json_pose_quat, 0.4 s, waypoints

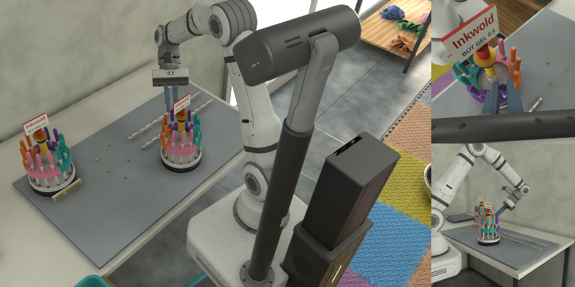R 457 28 185, -60 37 -71, 53 85 0, 11. Base. Camera -361 610 1033, 51 -49 -70, -64 -76 6
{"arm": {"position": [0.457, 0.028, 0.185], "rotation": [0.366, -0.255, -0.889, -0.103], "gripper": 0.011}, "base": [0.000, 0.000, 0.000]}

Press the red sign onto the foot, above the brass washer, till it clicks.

{"arm": {"position": [0.457, 0.028, 0.184], "rotation": [0.367, -0.255, -0.889, -0.103], "gripper": 0.008}, "base": [0.000, 0.000, -0.001]}
